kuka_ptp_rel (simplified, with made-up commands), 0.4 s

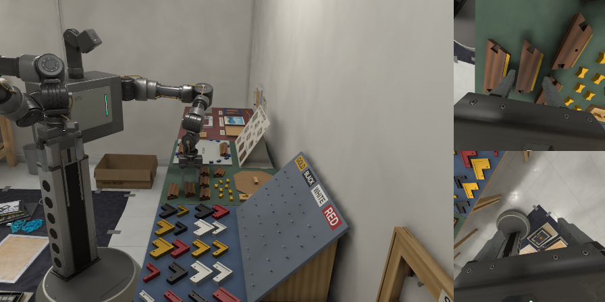R joints 146 45 -132 114 -78 34 147, 450 -376 1171, 0 0 -100, 0 -100 0, 110. L joints 88 38 -109 110 -71 -8 110, 468 264 861, -1 0 -100, 78 63 -1, 57. Torso joints 758. Base. Camera 1412 -1010 1643, -47 80 -37, 85 52 5

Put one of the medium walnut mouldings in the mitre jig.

R: PTP_REL {A1 -0.06, A2 0.11, A3 -0.14, A4 -0.20, A5 -0.02, A6 -0.05, A7 -0.31}
L: PTP_REL {A1 -0.61, A2 -1.10, A3 0.06, A4 -0.87, A5 0.16, A6 -0.29, A7 0.26}
